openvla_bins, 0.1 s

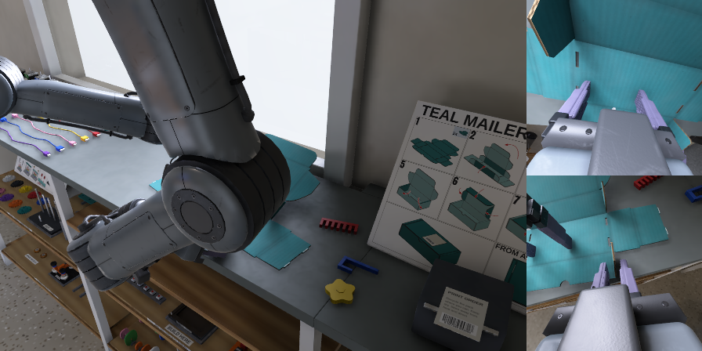R -91 138 814, 53 29 80, 72 35 -60, 23. L -134 65 959, 2 86 52, 74 34 -59, 83. Base. Camera 565, -2 -86 -52

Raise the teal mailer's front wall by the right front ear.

128 128 128 128 128 128 41 128 128 128 128 128 128 227 128 128 128
